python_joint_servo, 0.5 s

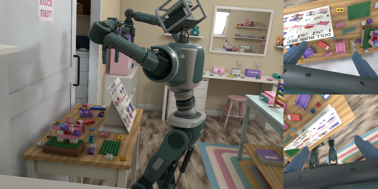R joints 135 32 -119 76 -54 98 -143, 495 -213 498, 0 0 -100, 0 -100 0, 110. L joints 119 36 -93 105 -64 97 -110, 399 122 427, 0 0 -100, 0 100 0, 110. Torso joints 449. Base. Camera -489 1431 638, 44 -86 -24, -88 -47 8
right.servo_j([2.362, 0.553, -2.071, 1.319, -0.934, 1.713, -2.500])
right.gripper.move(0.110)
left.servo_j([2.075, 0.629, -1.628, 1.835, -1.113, 1.694, -1.918])
left.gripper.move(0.110)
torso.move(0.449)
base.move(0.000, 0.000, 0.000)

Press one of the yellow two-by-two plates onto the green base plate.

right.servo_j([2.363, 0.553, -2.071, 1.320, -0.934, 1.713, -2.498])
left.servo_j([2.085, 0.654, -1.622, 1.861, -1.103, 1.702, -1.903])
left.gripper.move(0.070)
